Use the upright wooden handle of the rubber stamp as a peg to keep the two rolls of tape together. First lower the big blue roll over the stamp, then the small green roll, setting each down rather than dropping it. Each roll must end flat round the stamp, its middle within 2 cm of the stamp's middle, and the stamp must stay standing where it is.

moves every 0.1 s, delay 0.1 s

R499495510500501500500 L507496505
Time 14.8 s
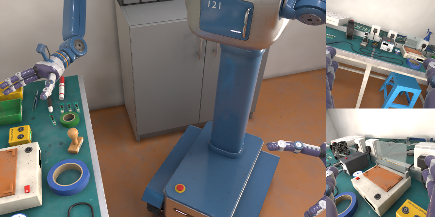C540 R403638436460506409410513540126t500425646i512574647m488574647e434587558 L565630354405505469468477592126t500575645i512426647m488426647e666574420

R499497509502501499500 L509498503
R502496504504501498500
R502496503508502497500
R504498501512502495500 L507496506
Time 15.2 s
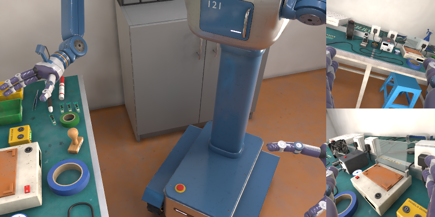C540 R403639434459510409410513542126t500425646i512574647m488574647e433582554 L566631354405506469468477592126t500575645i512426647m488426647e666573419

R505499498516502495500
R507500496519502495500
R509499496521503496500
R508499498522503497500
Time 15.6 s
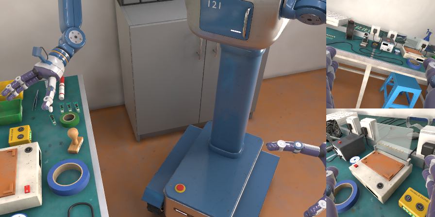C540 R407642429458538418412507548126t500425646i512574647m488574647e433565541 L566631354405506469468477592126t500575645i512426647m488426647e665573419

R507498500521504499500
R506498502521504500500
R505498501520504502500
R503499499519505503500
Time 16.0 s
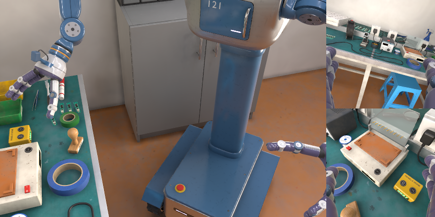C540 R409643427454561435415491552126t500425646i512574647m488574647e441545522 L566631354405506469468477592126t500575645i512426647m488426647e666573419

R502500496519505504500
R502501493517504505500
R503502490516505506500
R504503487514506505500
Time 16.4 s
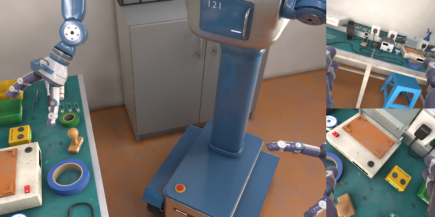C540 R410644424445572457420471553126t500425646i512574647m488574647e457534497 L566631354405506469468477592126t500575645i512426647m488426647e666573419

R509505483512507503500
R514506480508508501500
R518506479504509499500
R520507480501511496500
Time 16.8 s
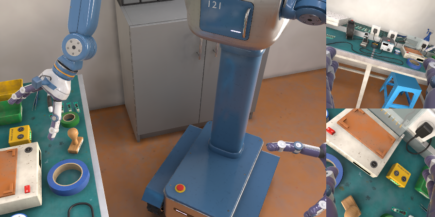C540 R414647416440575472427463557126t500425646i512574647m488574647e471535481 L566631354405506469468477592126t500575645i512426647m488426647e666573419

R522507482497512492500
R524506482494512490500 L507495505
R525506482493512488500
R525505483492513486500
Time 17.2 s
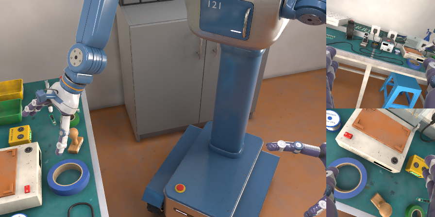C540 R425650405446582479436476573126t500425646i512574647m488574647e484540468 L566631354405506469468477592126t500575645i512426647m488426647e666573419

R524505485491512487500
R520505488492510488500
R515503492493507491500
R511502495495505493500
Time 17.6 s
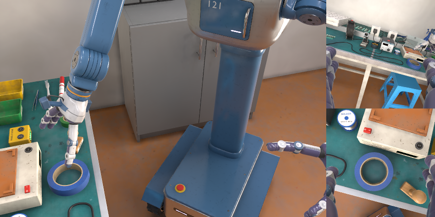C540 R434652398458588477446496584126t500425646i512574647m488574647e487541466 L566631354405506469468477592126t500575645i512426647m488426647e666573419

R506501499497503496500
R503500501
R501499502
hold
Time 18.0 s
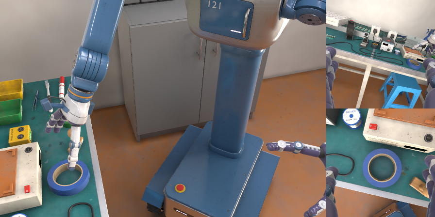C540 R435653397460588476448500585126t500425646i512574647m488574647e488541466 L566631354405506469468477592126t500575645i512426647m488426647e666573419

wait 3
R501499504
hold
hold
R501500503
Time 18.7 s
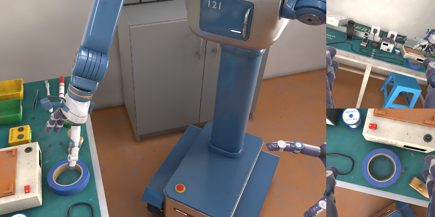C540 R435652398460588476448500585126t500425646i512574647m488574647e487541466 L566631354405506469468477592126t500575645i512426647m488426647e666573419

R501507503
R500517502
R500527502
R500535503500501501500
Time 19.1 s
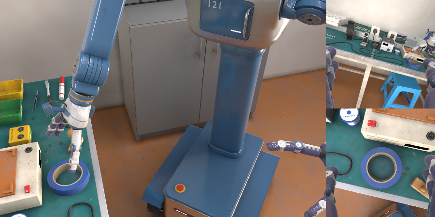C540 R435660398460589476448500585126t500425646i512574647m488574647e486546463 L566631354405506469468477592126t500575645i512426647m488426647e666573419

R501539504
R501537504
R501532505
R502525505
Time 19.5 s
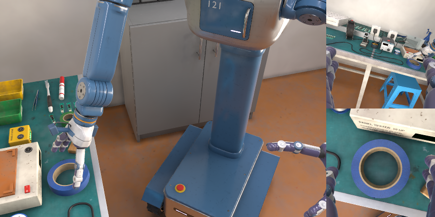C540 R435674398460589477448499586126t500425646i512574647m488574647e483555459 L566631354405506469468477592126t500575645i512426647m488426647e666573419

R502519505
R502513505
R502507505
hold
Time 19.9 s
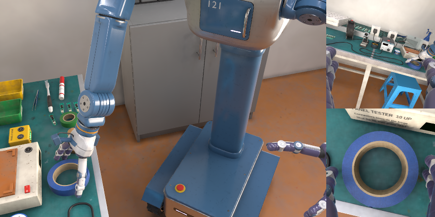C540 R435682398460589476448499586126t500425646i512574647m488574647e481562457 L566631354405506469468477592126t500575645i512426647m488426647e666573419

R502500506
hold
hold
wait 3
R502499504
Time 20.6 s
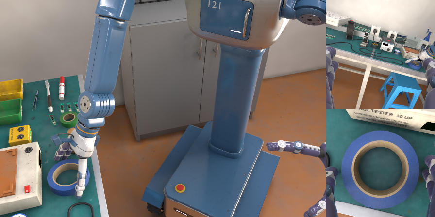C540 R435682398460588476448500586126t500425646i512574647m488574647e481562457 L566631354405506469468477592126t500575645i512426647m488426647e666573419

hold
hold
hold
R501501506t500511500i500488500m500488500
R501502506t500512500
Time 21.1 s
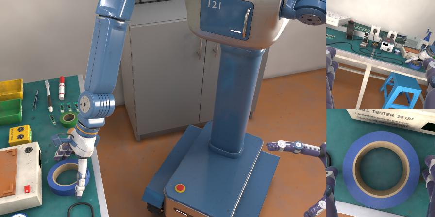C540 R435682397460588476448500586125t500428646i512570647m488570647e481562457 L566631354405506469468477592126t500575645i512426647m488426647e666573419

Rt500511499i500490499m500490499
Rt500507499i500492499m500492499
Rt500506500i500496500m500496500
Rt500497502i500499501m500499501
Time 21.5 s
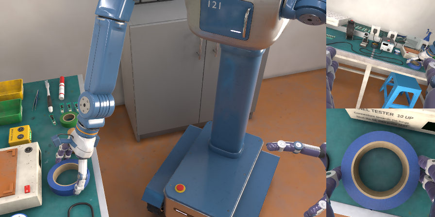C540 R435682397460588476448500586105t500438645i512560646m488560646e481563457 L566631354405506469468477592126t500575645i512426647m488426647e666573419

Rt500503503i500495502m500495502
Rt500510503i500490502m500490502
Rt500512502i500490501m500490501
Rt500513501i500488501m500488501
Rt500513501
hold
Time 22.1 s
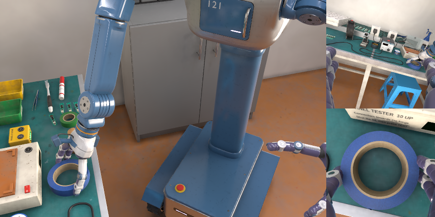C540 R435682398460588476448499586104t500438646i512558647m488558647e481563457 L566631354405506469468477592126t500575645i512426647m488426647e666573419

hold
R502499505
R502493505
R502485505
R501474505499500501500
R501465505
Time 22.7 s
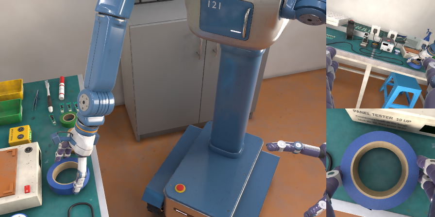C540 R435679397460588476448500586104t500438646i512558647m488558647e482560457 L565631354405506469468477592126t500575645i512426647m488426647e666573419

R501458508500503501500
R501458515500505501500
R500471529500506500500
R499485541500506500500
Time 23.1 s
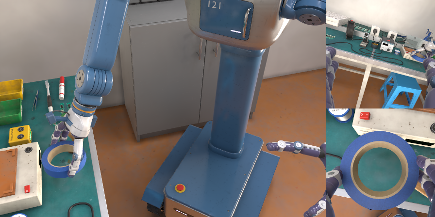C540 R435662400458588477452500588104t500438646i512558647m488558647e486547463 L566631354405506469468477592126t500575645i512426647m488426647e666573419

R498496546500507501500
R498502546500507501500
R499504542501505501500
R499504537501504501500
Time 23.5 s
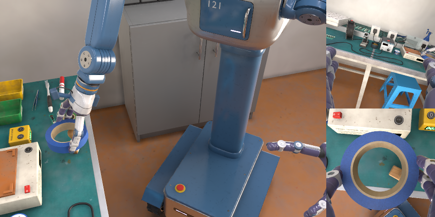C540 R434659419456588481461500592104t500438646i512558647m488558647e482537472 L566631354405506469468477592126t500575645i512426647m488426647e666573419

R500503529500503500500
R500502521
hold
R502501507501501501500
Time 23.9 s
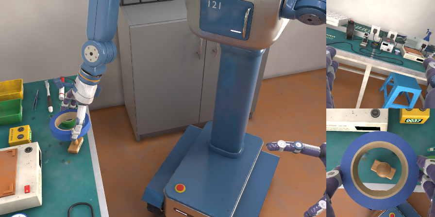C540 R433660428456588483464500593104t500438646i512558647m488558647e479535475 L566631354405506469468477592126t500575645i512426647m488426647e666573419

hold
R502501504
R501502504
R501507505499500500500
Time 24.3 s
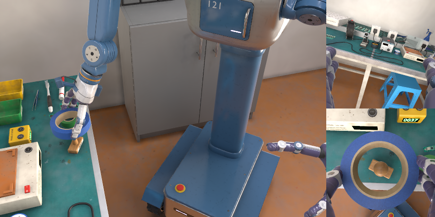C540 R433660429455588484464499593104t500437646i512558647m488558647e479535475 L566631354405506469468477592126t500575645i512426647m488426647e666573419

R502514506
R502522506
R502527505
R502528505
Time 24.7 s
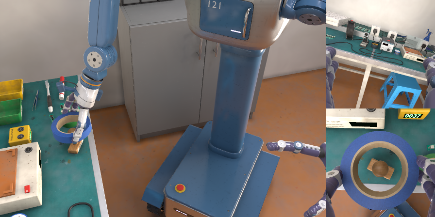C540 R434667429456588484464499593104t500437646i512558647m488558647e476541471 L566631354405506469468477592126t500575645i512426647m488426647e666573419

R501526505
R502520505
R502514504
R502511504
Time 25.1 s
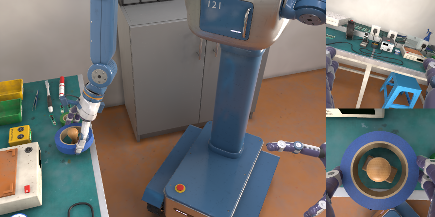C540 R433677429456588484464499593104t500437646i512558647m488558647e474549466 L566631354405506469468477592126t500575645i512426647m488426647e666573419

R502510505
R502509505
R502508505
R501505504
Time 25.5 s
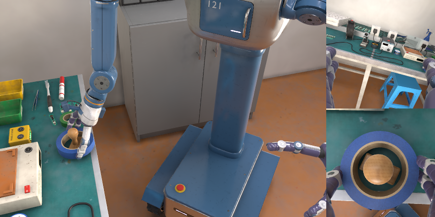C540 R434681429456588484464499593104t500438646i512558647m488558647e474552465 L566631354405506469468477592126t500575645i512426647m488426647e666573419

hold
hold
hold
Rt500510501i500492500m500492500
Rt500503500i500497500m500497500
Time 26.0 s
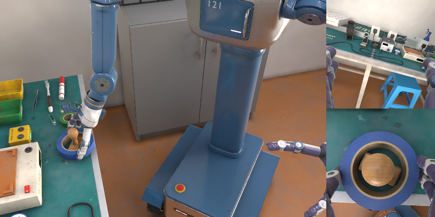C540 R433682429456588484464499593104t500437646i512558647m488558647e473553465 L566631354405506469468477592126t500575645i512426647m488426647e666573419

Rt500499500i500501500m500501500
Rt500497501i500503501m500503501
Rt500495501i500505501m500505501
Rt500494500i500508500m500508500
R502501505t500496499m500509499
Rm500505499
hold
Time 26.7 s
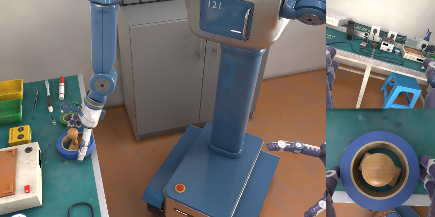C540 R434683429456588484464499593121t500430646i512567647m488569647e473553465 L566631354405506469468477592126t500575645i512426647m488426647e666573419

hold
R501498504
R501491504i500501499
R502483505500499500500
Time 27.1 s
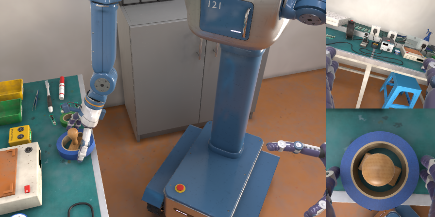C540 R433682429456588484464500593122t500430646i512568647m488569647e473553465 L566631354405506469468477592126t500575645i512426647m488426647e666573419

R501475505501497502500
R501470505503494504500
R500472505506491506500
R499476506509489508500
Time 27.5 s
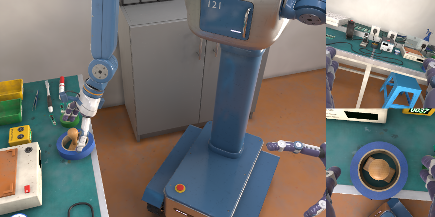C540 R433669430453587483456493590123t500429646i512569646m488569647e477542470 L566631354405506469468477592126t500575645i512426647m488426647e666573419

R497478509511489508500
R494480514512489507500
R490484522514491504500
R487489530515493500500
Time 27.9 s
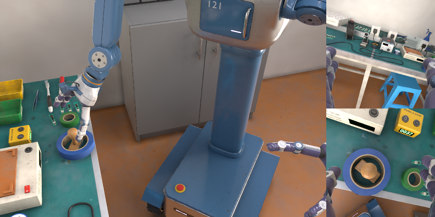C540 R431661433447584489445475580123t500429646i512569646m488569647e481537472 L566631354405506469468477592126t500575645i512426647m488426647e666573419

R486495534515494496500
R486498535513496492500
R488499533507500488500
R490499531502503485500
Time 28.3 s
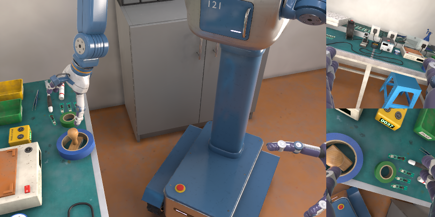C540 R424659448458591503436468570123t500429646i512569646m488569647e464534489 L566631354405506469468477592126t500575645i512426647m488426647e666573419

R493499526497505485500
R496500521494506486500
R498502517494506486500
R498503515495504488500
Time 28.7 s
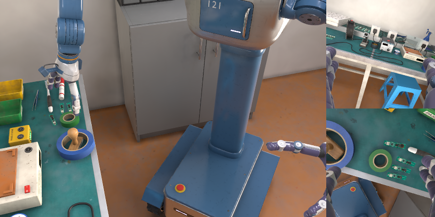C540 R423659456480598498436489576123t500429646i512569646m488569647e447538512 L566631354405506469468477592126t500575645i512426647m488426647e666573419

R497504512496502491500
R498504511498501493500
R499502509499501496500
hold
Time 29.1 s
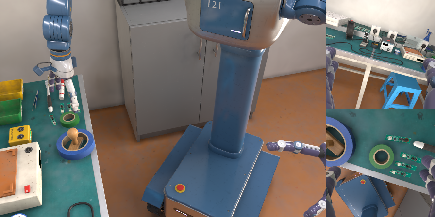C540 R422661458491599493437499577123t500429646i512569646m488569647e442544520 L566631354405506469468477592126t500575645i512426647m488426647e666573419

hold
hold
R502505507t500506500i500493500m500494500
R502511508501500500500t500512500i500487500m500488500
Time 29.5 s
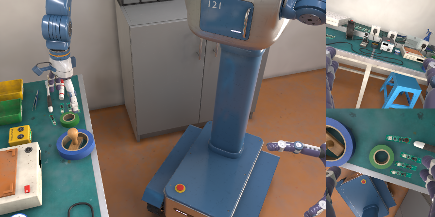C540 R422662458491599493437500578119t500431646i512567646m488568647e441545521 L566631354405506469468477592126t500575645i512426647m488426647e666573419

R502515507501500501500t500511500i500487500m500488500
R502515507t500508500i500488500m500488500
R502515507t500505500i500488500m500488500
R502515507t500505500i500494500m500490500
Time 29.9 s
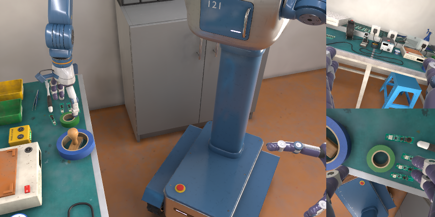C540 R422669458490599494437498578091t500443646i512551646m488552647e440547516 L566631354405506469468477592126t500575645i512426647m488426647e666573419

R502516507501501501500t500506499i500495500m500495500
R502516507t500508499m500497500
R503515506t500498500i500497500m500498500
R503514506t500502501i500494500m500493500
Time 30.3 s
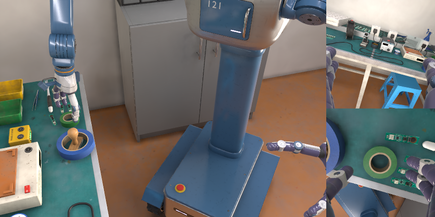C540 R422677459489599495437497578079t500450645i512546646m488546647e440550509 L566631354405506469468477592126t500575645i512426647m488426647e666573419

R502512506t500501500i500499500m500499500
R502510506t500508500i500497500m500496500
R503506506t500504500i500502500m500502500
Rt500502500
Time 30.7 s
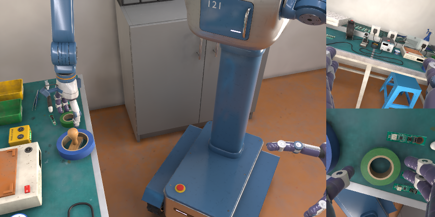C540 R422681459489599495437497578073t500453646i512543646m488543647e440552506 L566631354405506469468477592126t500575645i512426647m488426647e666573419

Rm500503500
hold
Rt500505500i500494500m500494500
Rt500512500i500488500m500488500
Ri500488500m500488500
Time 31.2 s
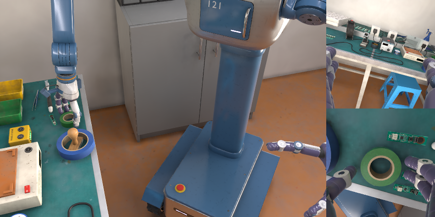C540 R422682458489599495437497578069t500456646i512542646m488542647e440553506 L566631354405506469468477592126t500575645i512426647m488426647e666573419

Rt500503500i500499500m500499500
Rt500502500i500498500m500499500
Rt500506498i500496499m500496499
R502498507t500508498i500493499m500494499
R502491506m500494499
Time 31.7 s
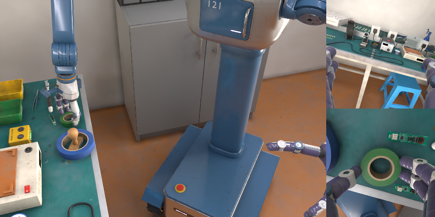C540 R422681458489599495437497578056t500463645i512536646m488536647e440553506 L566631354405506469468477592126t500575645i512426647m488426647e666573419

R503482505t500509499i500492499m500492499
R503471503
R504462500
R508459490500502500500
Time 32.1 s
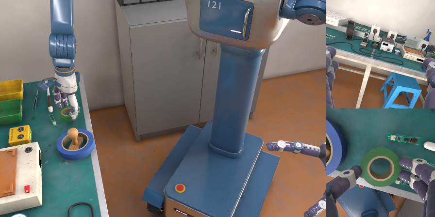C540 R422672457489599494437498578055t500463645i512535646m488535646e441549510 L566631354405506469468477592126t500575645i512426647m488426647e666573419

R511463479501504500500
R513475469501505500500
R515488462500505500500
R516497460499504500500
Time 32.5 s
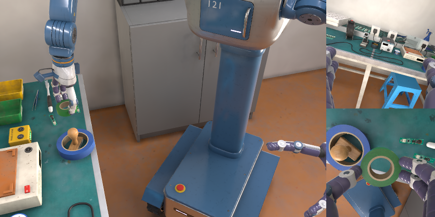C540 R427659445488599496442497582055t500463645i512535646m488535646e451538503 L566631354405506469468477592126t500575645i512426647m488426647e666573419

R515502463499503500500
R511503473499502500500
R508502484
R504501494
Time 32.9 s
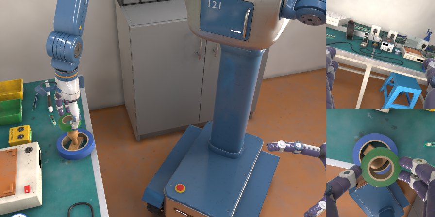C540 R432660430488599496445496584055t500463645i512535646m488535646e465537483 L566631354405506469468477592126t500575645i512426647m488426647e666573419

hold
R500499502499501500500
hold
hold
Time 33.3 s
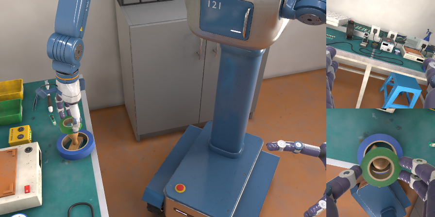C540 R433660429488599495446498584055t500463645i512535646m488535646e466538481 L566631354405506469468477592126t500575645i512426647m488426647e666573419

R500499503
hold
R500499504
R499499505
hold
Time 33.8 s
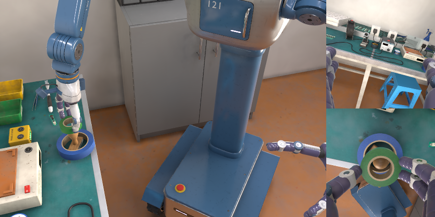C540 R433660429488599495446498584055t500463645i512535646m488535646e466538481 L566631354405506469468477592126t500575645i512426647m488426647e666573419

hold
hold
R501504502
R502509503501500500500
R501511503
